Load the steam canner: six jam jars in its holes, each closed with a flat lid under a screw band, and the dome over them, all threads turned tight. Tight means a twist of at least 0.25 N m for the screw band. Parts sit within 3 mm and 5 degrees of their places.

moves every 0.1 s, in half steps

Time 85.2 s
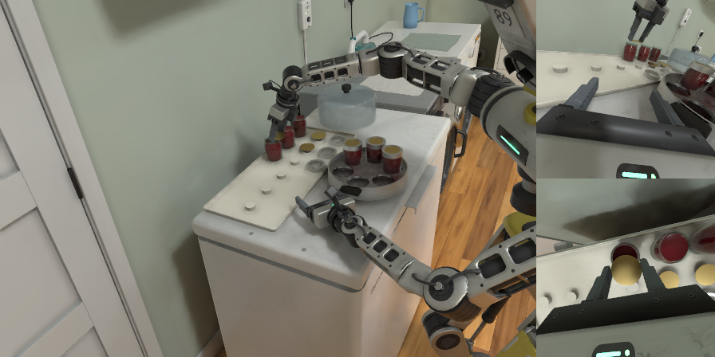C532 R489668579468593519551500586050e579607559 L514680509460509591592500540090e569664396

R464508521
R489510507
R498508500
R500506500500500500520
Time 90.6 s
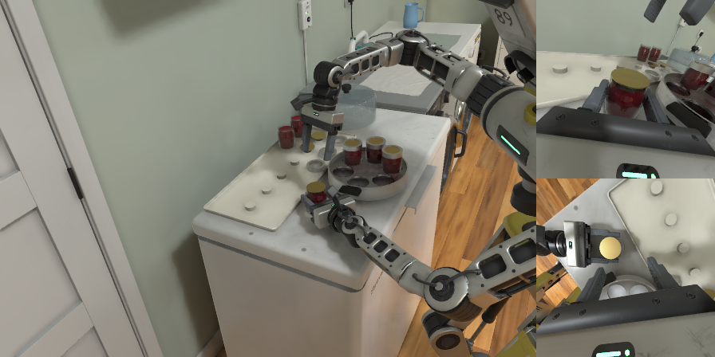C532 R518653520481597482430500572074e591602566 L514680509460508591592500540058e570664396

R510488621514420490500
R510506628516420492500
R509532617517422494500e498506500
R507556599516426496500e500508500
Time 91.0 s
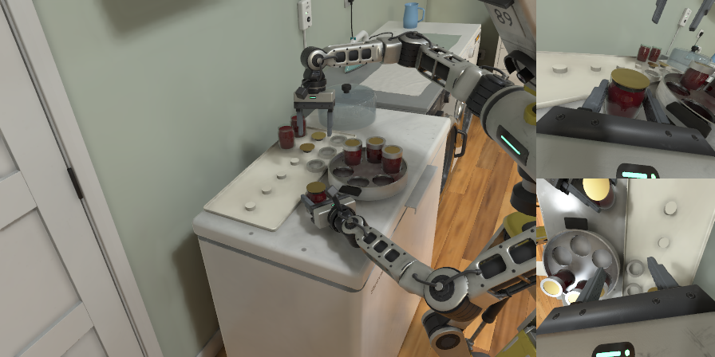C532 R520654546497599485402500520074e593604567 L514680509460509591592500540058e570664396

R505584575516426500500e498514500
R504606555519424501500
R502604532517432504500
R500588516511444503500
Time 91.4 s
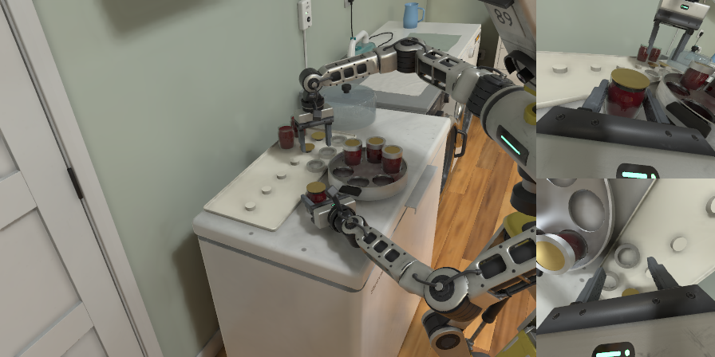C532 R521674559501600497406500466074e591608567 L514680509460509591592500540058e570664395

R500560506507466502500
R498536500
R500518500
hold
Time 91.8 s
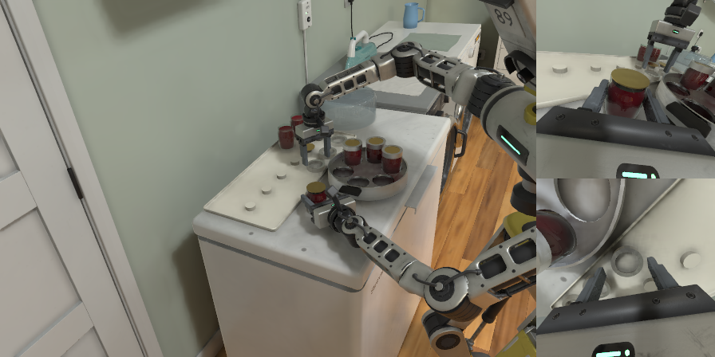C532 R521684560500600500412500452074e590611566 L514680509460509591592500540058e570664396

hold
hold
R498520499
R496536499
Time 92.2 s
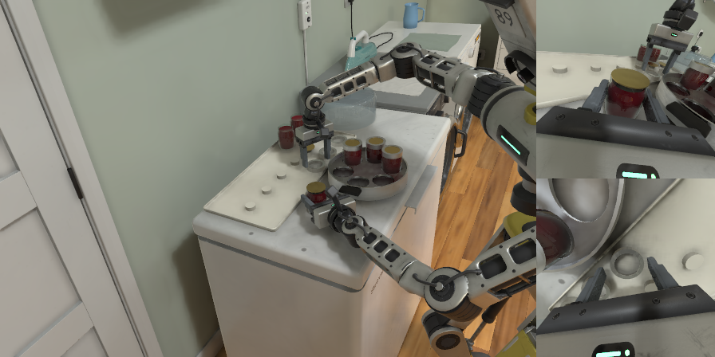C532 R521687560500600500412500453074e590611566 L514680509460509591592500540058e570664396

R496530501
R498512500500500500474
hold
hold
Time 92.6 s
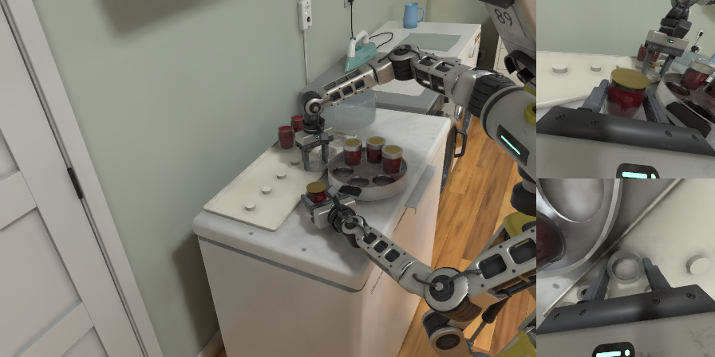C532 R520689560500600500412501453059e589612566 L514680509461509591592500540058e570664396

hold
R500496500500498500500
R500476500500494500500
R499454494500486502500
R498436474500464500500
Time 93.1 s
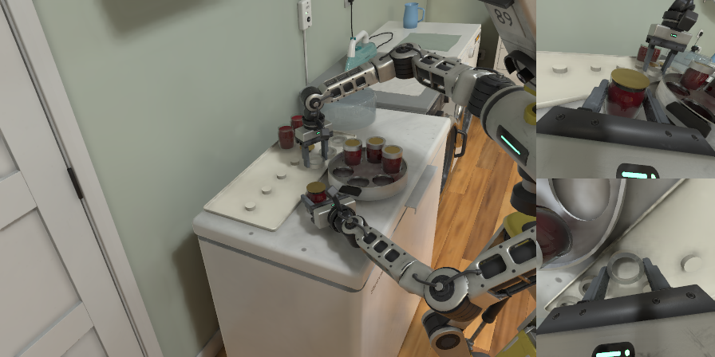C532 R520684559500600500415500448059e590611566 L514680509461508591592500540058e570664396

R496428450500440500500
R494432419500424500500e487470491
R491444393500414498500e473470482
R490460377500410498500e458476473
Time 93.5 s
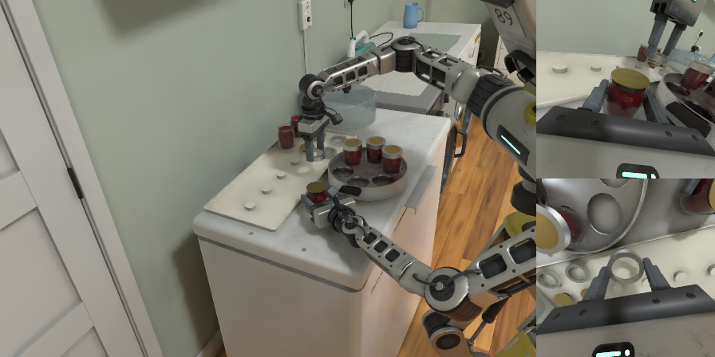C532 R519669542499600500455500411059e587606564 L514680509461508591592500540058e570664396

R488474371500412498500
R490484371500412500500
R491496376498416500500
R492508401498430500500
